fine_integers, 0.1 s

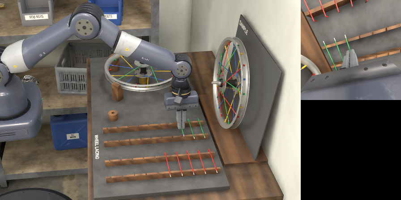R 664 -182 60, 0 -13 -99, -100 5 -1, 1. Base. Camera 334 -1432 1036, 14 82 -56, 98 -17 0
66366,-18171,6049,21013,-22108,1502,128,0,0,0

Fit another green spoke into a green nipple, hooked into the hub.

66107,-16428,8729,21823,-21186,1426,28,2,5,1
